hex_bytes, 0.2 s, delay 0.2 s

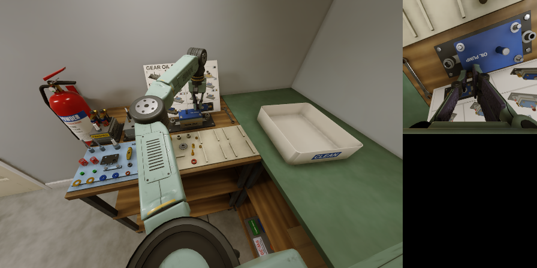R -18 415 646, 0 100 0, -99 0 11, 11. Camera 511, 0 70 71, 100 0 0

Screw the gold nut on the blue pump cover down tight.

800801800800800800D32
